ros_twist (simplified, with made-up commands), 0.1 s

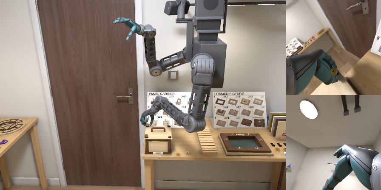R 502 91 834, 53 77 -34, 48 6 88, 96, tips 15 -12 123, 21 106 124, 4 106 125, -13 107 122. L 380 -53 148, 0 -1 -100, -98 18 0, 24, tips 15 -29 124, 24 -65 126, 6 -69 125, -10 -40 65. Base. Camera 210 1598 992, 11 -93 -35, -99 -11 -3

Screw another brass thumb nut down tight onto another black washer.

right_twist: {linear: {x: 0.000, y: 0.000, z: 0.000}, angular: {x: 0.00, y: 0.00, z: 0.00}}
right_gripper: {position: 0.096}
right_thumb: {thumb_x: 0.000, thumb_y: 0.000, thumb_z: 0.000}
right_index: {index_x: 0.000, index_y: 0.000, index_z: 0.000}
right_middle: {middle_x: 0.000, middle_y: 0.000, middle_z: 0.000}
right_ring: {ring_x: 0.000, ring_y: 0.000, ring_z: 0.000}
left_twist: {linear: {x: -0.005, y: 0.003, z: -0.003}, angular: {x: 0.04, y: -0.02, z: 0.18}}
left_gripper: {position: 0.020}
left_thumb: {thumb_x: 0.000, thumb_y: -0.008, thumb_z: -0.012}
left_index: {index_x: 0.000, index_y: 0.000, index_z: 0.000}
left_middle: {middle_x: 0.000, middle_y: 0.022, middle_z: -0.012}
left_ring: {ring_x: 0.000, ring_y: 0.000, ring_z: 0.000}
cmd_vel: {linear: {x: 0.000, y: 0.000}, angular: {z: 0.00}}
